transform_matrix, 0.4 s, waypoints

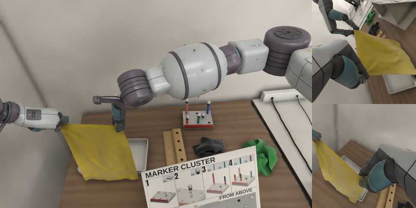R 597 280 350, -10 25 -96, 99 -1 -10, 0, tips 22 50 153, 33 64 155, 6 60 154. L 653 496 351, 50 -4 -86, 9 100 0, 0, tips 13 -52 152, 27 -55 152, 6 -67 157. Base. Camera 28 240 931, 73 -14 -66, -24 -97 -6
right matrix: 0.031 0.995 -0.098 0.597 0.969 -0.006 0.247 0.280 0.245 -0.102 -0.964 0.350; gripper: 0.000; thumb: 0.022 0.050 0.153; index: 0.033 0.064 0.155; middle: 0.006 0.060 0.154
left matrix: -0.860 0.089 0.503 0.653 0.079 0.996 -0.041 0.496 -0.504 0.005 -0.864 0.351; gripper: 0.000; thumb: 0.013 -0.052 0.152; index: 0.027 -0.055 0.152; middle: 0.006 -0.067 0.157
base: 0.000 0.000 0.000

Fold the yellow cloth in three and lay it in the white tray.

right matrix: 0.032 0.995 -0.100 0.630 0.967 -0.005 0.256 0.270 0.254 -0.105 -0.961 0.336; thumb: 0.024 0.072 0.144; index: 0.029 0.045 0.147; middle: 0.007 0.052 0.151
left matrix: -0.862 0.080 0.500 0.687 0.076 0.997 -0.028 0.488 -0.501 0.014 -0.865 0.337; thumb: 0.024 -0.073 0.144; index: 0.028 -0.045 0.148; middle: 0.007 -0.053 0.150
